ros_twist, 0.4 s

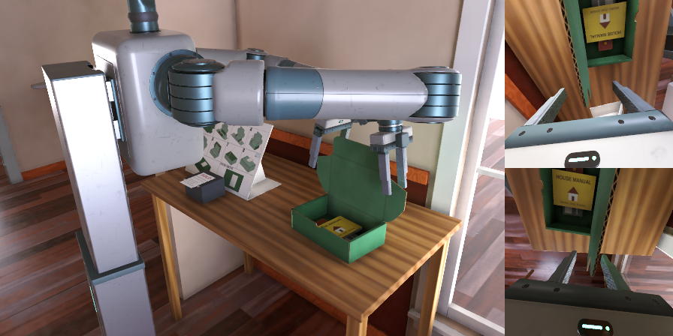R 643 -237 201, 0 -21 -98, 99 10 -3, 60. L 617 34 203, -4 20 -98, -99 -10 2, 114. Base. Camera -199 -924 729, 44 80 -41, 86 -50 -4

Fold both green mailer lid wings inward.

right_twist: {linear: {x: 0.000, y: 0.000, z: 0.000}, angular: {x: 0.01, y: -0.01, z: 0.00}}
right_gripper: {position: 0.060}
left_twist: {linear: {x: 0.000, y: 0.000, z: 0.000}, angular: {x: 0.00, y: 0.00, z: 0.00}}
left_gripper: {position: 0.114}
cmd_vel: {linear: {x: 0.000, y: 0.000}, angular: {z: 0.000}}
